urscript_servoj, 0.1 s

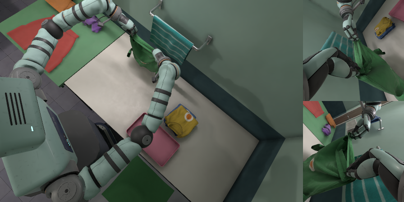R joints 91 13 -39 44 108 -63 -43, 659 128 309, 38 33 -86, -2 94 35, 0, tips 12 34 105, 18 41 105, 3 39 106. L joints 60 66 -21 86 117 -81 -13, 606 295 325, 32 -7 -95, -51 83 -23, 0, tips 11 -34 105, 18 -39 105, 4 -41 106. Torso joints 225. Base. Camera 323 -230 1037, 24 22 -95, 85 -52 10
servoj([1.5952, 0.2325, -0.6798, 0.7722, 1.8814, -1.0913, -0.7565]) # right
rq_move(255) # right
set_thumb([0.012, 0.034, 0.105]) # right
set_index([0.018, 0.041, 0.105]) # right
set_middle([0.003, 0.039, 0.106]) # right
servoj([1.0551, 1.1600, -0.3608, 1.5042, 2.0408, -1.4059, -0.2297]) # left
rq_move(255) # left
set_thumb([0.011, -0.034, 0.105]) # left
set_index([0.018, -0.039, 0.105]) # left
set_middle([0.004, -0.041, 0.106]) # left
set_torso([0.225])
set_base([0.000, 0.000, 0.0000])

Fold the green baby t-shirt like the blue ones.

servoj([1.5107, 0.2788, -0.7150, 0.9277, 1.8538, -1.1053, -0.6714]) # right
set_thumb([0.019, 0.072, 0.081]) # right
set_index([0.014, 0.016, 0.090]) # right
set_middle([0.005, 0.025, 0.097]) # right
servoj([0.9635, 1.1875, -0.3504, 1.6071, 2.0331, -1.3671, -0.2060]) # left
rq_move(253) # left
set_thumb([0.018, -0.073, 0.081]) # left
set_index([0.014, -0.016, 0.090]) # left
set_middle([0.004, -0.027, 0.097]) # left
set_base([0.000, 0.000, -0.0001])
